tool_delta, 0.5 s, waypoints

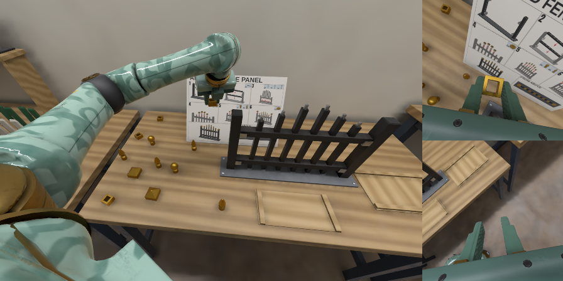R 548 158 -108, 29 86 41, 82 0 -58, 28. L 3 300 514, -10 87 49, 98 -1 21, 28. Base. Head 35 44. Camera 551, 0 69 72, 100 0 0

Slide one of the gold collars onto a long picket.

R500500500500500500500 L431635374489500519490
